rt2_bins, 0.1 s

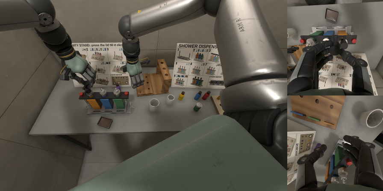R 549 -179 167, -1 0 -100, -100 -8 1, 45, tips 0 -32 145, 23 30 146, 0 30 146, -23 30 147. L 559 54 263, -3 -6 -100, 50 86 -7, 19, tips 0 18 144, 23 -15 146, 0 -19 147, -23 -12 145. Base. Head -26 55. Camera 121 -32 667, 51 -25 -82, -43 -90 0

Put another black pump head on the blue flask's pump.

0 128 128 128 128 128 128 166 128 128 128 128 128 128 128 128 128 128 128 128 127 116 122 127 129 136 247 128 126 128 128 129 128 128 129 128 128 128 128 128 128 128 128 128
